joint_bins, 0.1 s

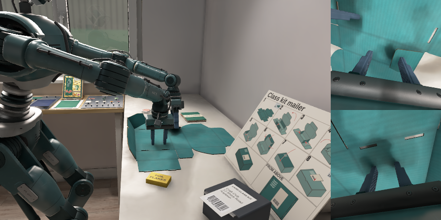R joints 75 20 -102 73 86 -62 -36, 505 -58 16, 0 16 -99, -100 -1 0, 40. L joints 74 9 -90 45 92 -67 33, 596 45 49, 3 -25 -97, 2 97 -25, 60. Torso joints 385. Base. Camera 369 -996 441, 16 94 -29, 99 -16 2

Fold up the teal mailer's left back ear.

128 128 128 128 128 128 128 93 126 126 128 124 128 129 126 140 128 128 128 128
